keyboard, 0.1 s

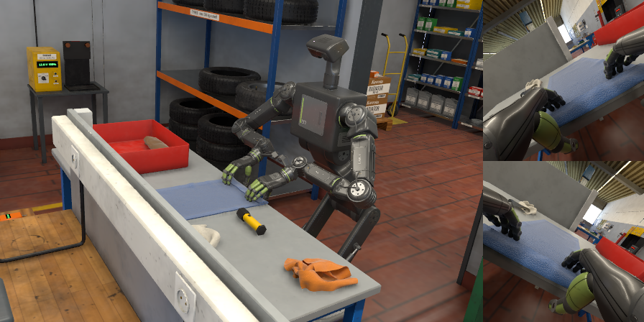R 42 821 1870, -24 90 -36, -78 -39 -48, 73, tips 15 4 125, 21 89 125, 4 94 125, -13 92 122, -28 92 108. L 124 820 1745, -42 91 -5, 78 39 49, 73, tips 15 -3 125, 21 -90 126, 4 -93 126, -12 -92 122, -27 -92 108. Base. Camera 1670, 3 36 93, 100 -8 0

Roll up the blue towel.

R> a1 s1 k1 j1 x2 thumb 0 -1 0 index 0 2 0 L> a1 r1 k1 j2 x3 ring 0 1 0
